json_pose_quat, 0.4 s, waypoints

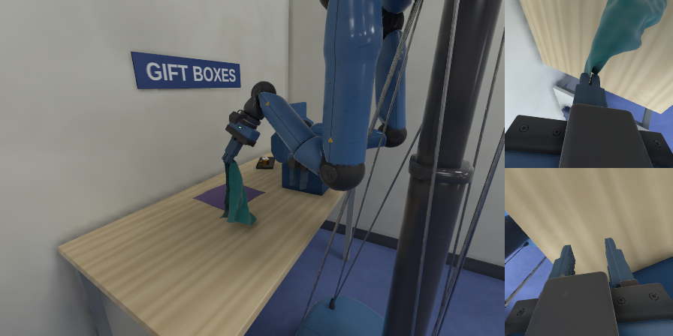R 308 -88 103, 3 8 -100, 95 -32 0, 44. L 421 202 273, 43 31 -85, -90 14 -41, 2. Base. Camera -65 743 471, 56 -77 -31, -82 -57 -4
{"right": {"position": [0.308, -0.088, 0.103], "rotation": [0.024, -0.811, -0.584, -0.035], "gripper": 0.044}, "left": {"position": [0.421, 0.202, 0.273], "rotation": [0.274, -0.656, 0.703, -0.034], "gripper": 0.002}, "base": [0.000, 0.000, 0.000]}

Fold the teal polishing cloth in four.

{"right": {"position": [0.308, -0.087, 0.103]}, "left": {"position": [0.451, 0.200, 0.328], "rotation": [0.340, -0.641, 0.687, -0.042], "gripper": 0.000}}
